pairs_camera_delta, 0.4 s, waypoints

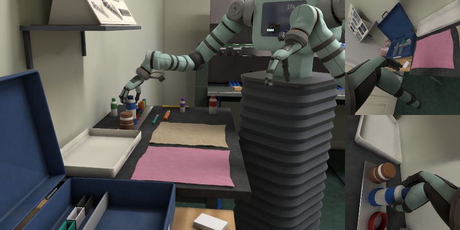R -177 -54 1369, -16 88 45, -79 16 -60, 36, tips 13 15 104, 18 64 106, 3 62 105. L 312 -101 958, 0 96 27, 77 -17 61, 81, tips 13 10 103, 18 -89 104, 3 -90 105. Base. Camera 413, 0 -96 -26

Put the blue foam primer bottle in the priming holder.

R: position x=+0 y=+19 z=+5 grip=-15 thumb thumb_x=+1 thumb_y=+16 thumb_z=-3 index index_x=-1 index_y=-11 index_z=-2 middle middle_x=+1 middle_y=-4 middle_z=-1 | L: position x=+0 y=+0 z=+0 rotation rx=+0.0 ry=+0.0 rz=+0.1 | base forward=+0 left=+0 turn_left=+0.0
